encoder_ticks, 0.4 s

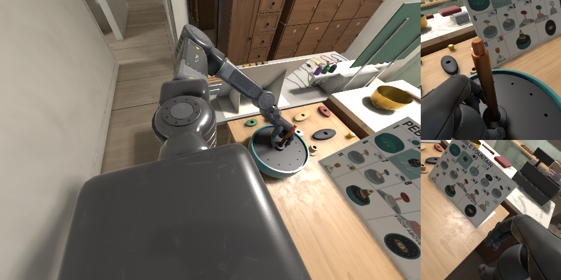R joints 92 89 -72 129 -85 68 -155, 350 -299 303, -4 13 -99, 94 33 0, 30, tips 15 24 124, 24 69 125, 6 70 125, -10 40 66, -22 40 60. L joints 93 80 -125 108 117 -18 -6, 392 301 78, -11 -46 -88, -97 25 -1, 22, tips 15 -20 124, 15 -69 126, 7 -45 63, -10 -43 56, -22 -42 51. Torso joints 384. Base. Head 75 56. Camera 9 69 604, 14 53 -83, 96 -26 0
3091,3066,1224,3514,1082,2817,281,30,15,24,124,24,69,125,6,70,125,-10,40,66,-22,40,60,3102,2963,631,3278,3375,1839,1984,22,15,-20,124,15,-69,126,7,-45,63,-10,-43,56,-22,-42,51,384,0,0,2048,2899,2689

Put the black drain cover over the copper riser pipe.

3091,3066,1224,3514,1082,2817,281,30,15,23,124,24,69,125,6,70,125,-10,40,65,-22,40,59,3114,2970,631,3283,3363,1827,1998,26,15,-17,125,15,-72,126,7,-44,63,-11,-43,56,-22,-42,51,384,0,0,2048,2899,2689
